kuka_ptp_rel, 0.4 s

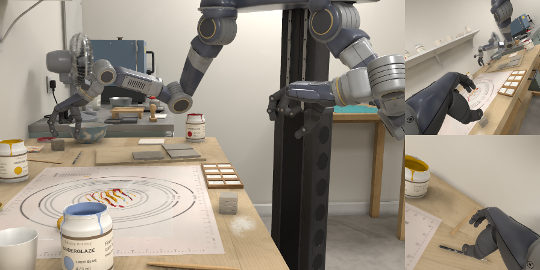R joints 82 40 -67 91 13 -72 38, 472 -515 954, 6 -4 -100, 68 -73 7, 50, tips 15 14 124, 24 79 125, 6 79 125, -10 40 66, -21 39 60. L joints 85 42 -61 88 112 -105 -69, 363 271 1061, 0 -56 -83, -22 81 -55, 50, tips 15 -14 125, 24 -79 125, 6 -79 125, -10 -40 66, -21 -39 59. Torso joints 671. Base. Camera 1186 841 1206, -69 -70 -17, -71 70 0

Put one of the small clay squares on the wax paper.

R: PTP_REL {A1 -2.17, A2 3.72, A3 5.20, A4 -7.15, A5 -3.33, A6 -4.70, A7 9.96}
R: GRIP(50.7)
L: PTP_REL {A1 -0.03, A2 0.01, A3 0.04, A4 0.03, A5 0.01, A6 0.00, A7 0.05}
L: GRIP(49.2)
